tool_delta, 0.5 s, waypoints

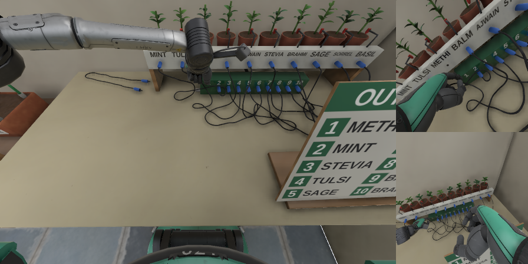R 290 -16 194, -61 76 21, 52 20 83, 14, tips 17 26 106, 17 68 108, 6 43 74, -10 41 66, -22 39 60. L 17 320 410, 0 100 -1, 0 -1 -100, 0, tips 33 -78 94, 29 -110 121, 5 -40 64, -10 -38 59, -22 -37 54. Base. Head 0 43. Camera 409, 0 82 57, 100 0 0

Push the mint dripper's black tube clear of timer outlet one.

R500500500500500500501t500500499i499500500m500500500r500499500l500500500 L503495532500500500500t500499500m500500500r500500500l500500500 B500500500
